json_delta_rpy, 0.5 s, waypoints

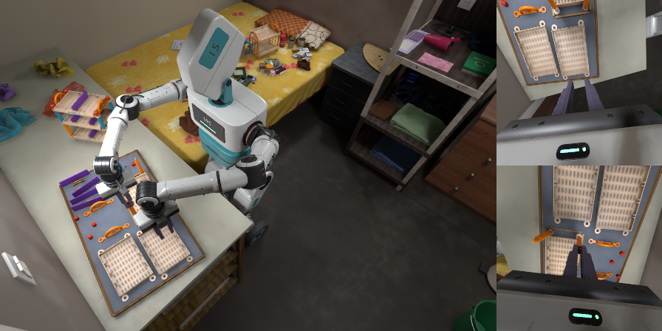R 566 -28 181, 0 0 -100, 99 -16 0, 8. L 540 220 262, 0 0 -100, -99 13 0, 27. Base. Camera 650 701 1218, -44 -41 -80, -70 71 3

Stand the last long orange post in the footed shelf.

{"right": {"position": {"x": -0.6, "y": 0.7, "z": -10.6}, "rotation": {"roll": 0.1, "pitch": 0.0, "yaw": 0.5}, "grip": 0.00}, "base": {"forward": -0.1, "left": 0.0, "turn_left": 0.0}}
